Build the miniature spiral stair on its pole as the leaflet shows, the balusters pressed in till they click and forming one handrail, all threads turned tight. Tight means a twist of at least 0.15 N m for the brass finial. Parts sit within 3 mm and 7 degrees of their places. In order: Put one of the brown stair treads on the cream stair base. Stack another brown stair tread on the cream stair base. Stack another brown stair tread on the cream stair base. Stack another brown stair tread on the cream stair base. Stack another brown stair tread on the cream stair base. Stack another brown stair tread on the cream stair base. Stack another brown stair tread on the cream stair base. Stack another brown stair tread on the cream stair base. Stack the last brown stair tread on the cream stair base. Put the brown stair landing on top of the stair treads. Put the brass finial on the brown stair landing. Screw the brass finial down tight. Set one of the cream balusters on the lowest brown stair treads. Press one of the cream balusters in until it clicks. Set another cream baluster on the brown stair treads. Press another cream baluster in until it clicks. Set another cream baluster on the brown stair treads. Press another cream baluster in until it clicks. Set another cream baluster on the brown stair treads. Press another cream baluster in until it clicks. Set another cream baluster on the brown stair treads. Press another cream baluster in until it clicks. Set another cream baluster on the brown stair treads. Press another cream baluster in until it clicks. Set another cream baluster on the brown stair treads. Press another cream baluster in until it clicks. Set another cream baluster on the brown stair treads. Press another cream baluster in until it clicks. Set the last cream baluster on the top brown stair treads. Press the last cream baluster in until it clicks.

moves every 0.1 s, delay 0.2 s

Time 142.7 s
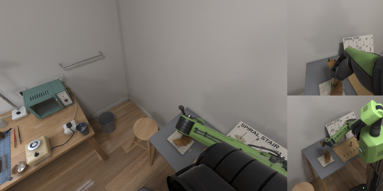C546 R573652344500587549600500501003t515533624i516559626m507544567r490542559e603605272 E471546

R499519501e499521501
R500513500e499514500
hold
hold
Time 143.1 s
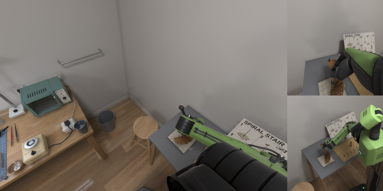C546 R573652343500587549600500501003t516533625i516559626m507543567r490541560e603605272 E471546

hold
hold
hold
R500504500e499505500
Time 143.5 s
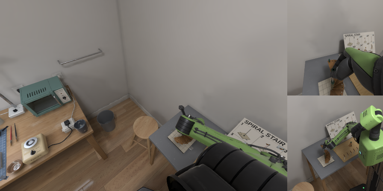C546 R573652344500587549600500501003t516533625i516559626m507543567r490541560e603605273 E471546

R499511500e499513500
R499520500e499520500
R500525500e499524499
R500528500e499525498
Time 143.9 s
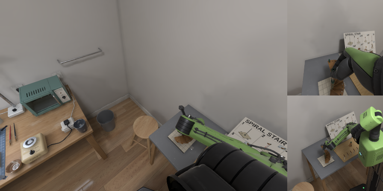C546 R573652344500587549600500501003t516533625i516559626m507543567r490541560e603605273 E471546

R500527500e499525499
R499523500e499524500
R499516500t500507498e500521502
hold
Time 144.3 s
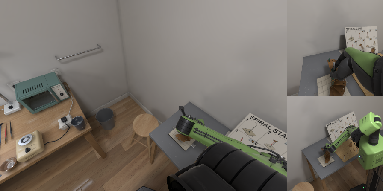C546 R573653343499587548600500501003t516533625i516558626m507543567r490541560e603605272 E471546

R500501500
hold
hold
hold
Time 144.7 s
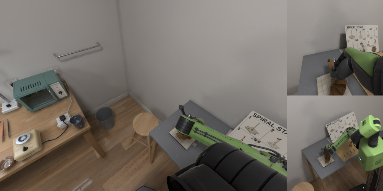C546 R573652344500587549600500501003t515533625i516559626m507543567r490541560e603605273 E471546

R500501500
R500504500e499505500
R500508500e499510500
R500509500e499511500
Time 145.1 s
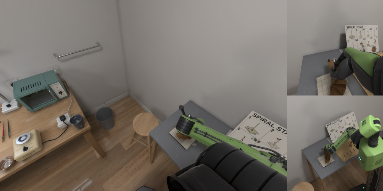C546 R573652344500587549600500501003t515533625i516559626m507543567r490541560e603605273 E471546

R500505500
hold
R500501500t500508498i501493498
Rt500507498i501494498
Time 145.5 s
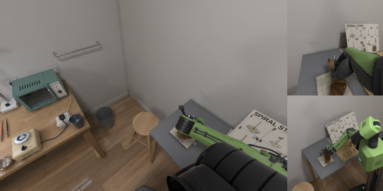C546 R573652344500587549600500501003t515533625i516559626m507543567r490541560e603605273 E471546

Rt500508498i501493498r500501499
Rt500506498i500494498
Rt500502500i500498500r500500499
Rt500499500i500501500r500499501
Rt500498500i500502500
Rt500497500i499504500
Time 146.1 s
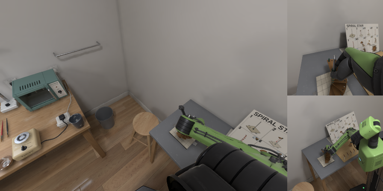C546 R573652344500587549600500501005t515532625i516559626m507543568r490541560e603605273 E471546

Rt500496500i499505500
Rt500493500i499512500m500500502r500500502
Ri499513500m500500505r500500504
Ri499512500
Ri499508500m500499503r500500503
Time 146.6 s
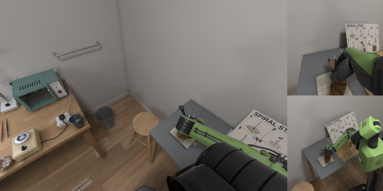C546 R573652344500587549600500501015t515525625i515568625m507543570r490541562e603605273 E471546

Rm499500502
Ri500503500
Ri500502500r500499501
Ri500501500
Ri499499500m500500501r500500501
